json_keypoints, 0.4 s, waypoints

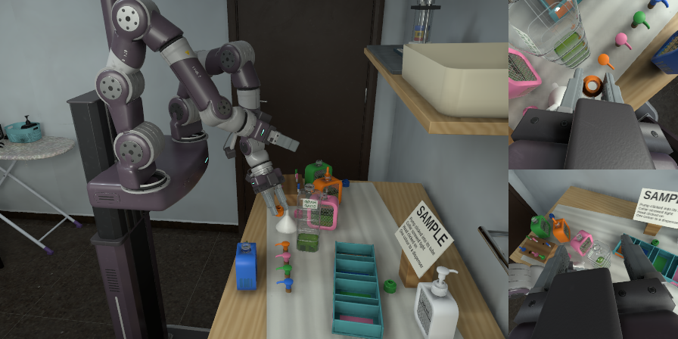R 422 -69 394, 69 53 -50, 60 -80 -1, 80. L 401 3 139, 43 -34 -84, -77 -63 -14, 31. Base. Camera 518 -1069 742, -16 90 -40, 99 17 -3
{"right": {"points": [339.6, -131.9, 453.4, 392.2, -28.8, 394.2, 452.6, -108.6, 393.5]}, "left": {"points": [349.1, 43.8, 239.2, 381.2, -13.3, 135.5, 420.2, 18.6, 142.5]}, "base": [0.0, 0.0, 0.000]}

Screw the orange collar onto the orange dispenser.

{"right": {"points": [340.3, -131.2, 453.3, 392.9, -28.2, 393.9, 453.3, -108.0, 393.3]}, "left": {"points": [346.1, 64.8, 163.5, 384.8, -10.2, 77.6, 401.4, 0.9, 77.7]}}
